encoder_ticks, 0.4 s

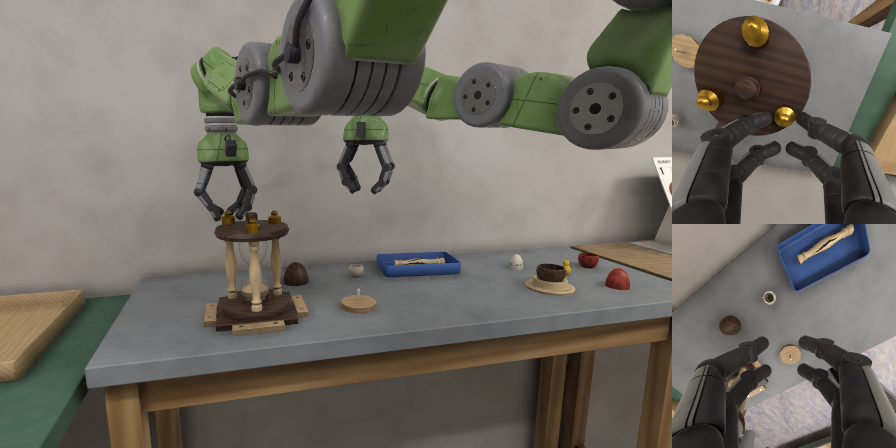R joints -2 15 72 25 120 148 -93, 593 -175 227, 0 1 -100, -82 -58 0, 32, tips 19 -24 146, 18 24 146, -18 24 146, -18 -23 146. L joints -8 43 33 30 50 -134 -46, 667 113 193, 0 0 -100, 24 97 0, 26, tips 19 21 146, 18 -21 147, -18 -11 143, -18 10 143. Torso joints 821. Base. Camera -131 440 334, 79 -58 -20, -60 -80 -1
2021,2221,2873,2337,3413,3736,987,32,19,-24,146,18,24,146,-18,24,146,-18,-23,146,1955,2532,2429,2389,2617,521,1528,26,19,21,146,18,-21,147,-18,-11,143,-18,10,143,821,0,0,2048

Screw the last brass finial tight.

2021,2221,2872,2337,3413,3736,987,32,19,-25,146,18,24,146,-18,23,146,-18,-23,146,1972,2491,2553,2273,2577,579,2089,28,19,21,146,18,-22,147,-18,-21,146,-18,20,146,821,0,0,2048
